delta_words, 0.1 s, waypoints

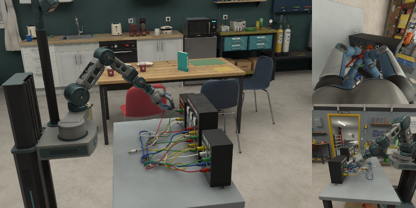R 78 714 1888, 76 64 9, 54 -55 -64, 13, tips 0 -23 156, 9 0 151, 0 9 151, -19 0 155. Base. Camera 862, -1 35 94, 100 3 0

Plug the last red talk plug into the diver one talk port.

R right 2 tipaway 0 close 13t500515493i487500492m500488492r523500486 B500500500
